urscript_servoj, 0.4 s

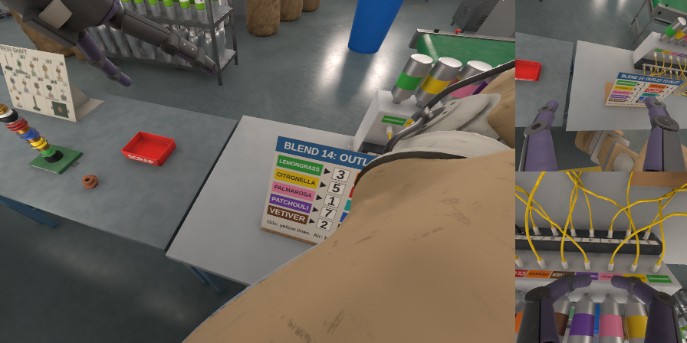R joints 26 147 -113 105 6 19 44, -57 -736 290, 18 -36 -91, 89 46 -1, 26, tips 0 -21 130, 0 21 131. L joints 140 -10 -109 71 -30 43 -116, 365 -166 502, 11 -57 -82, -82 -51 25, 126, tips 0 75 146, 0 -74 147. Torso joints 607. Base. Head -45 52. Camera 66 -57 649, 43 -43 -79, -71 -71 0
servoj([0.4533, 2.5658, -1.9677, 1.8324, 0.1043, 0.3298, 0.7663]) # right
rq_move(203) # right
set_thumb([0.000, -0.021, 0.130]) # right
set_index([0.000, 0.021, 0.131]) # right
servoj([2.4455, -0.1816, -1.8947, 1.2376, -0.5239, 0.7536, -2.0312]) # left
rq_move(0) # left
set_thumb([0.000, 0.075, 0.146]) # left
set_index([0.000, -0.074, 0.147]) # left
set_torso([0.607])
set_base([0.000, 0.000, 0.0000])
set_head([-0.7850, 0.9091])

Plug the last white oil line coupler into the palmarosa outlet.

servoj([0.1793, 2.5632, -2.2394, 1.8488, 0.6132, 0.4022, 0.8848]) # right
servoj([2.4462, -0.1839, -1.8934, 1.2364, -0.5242, 0.7539, -2.0299]) # left
set_base([0.000, 0.000, 0.0004])
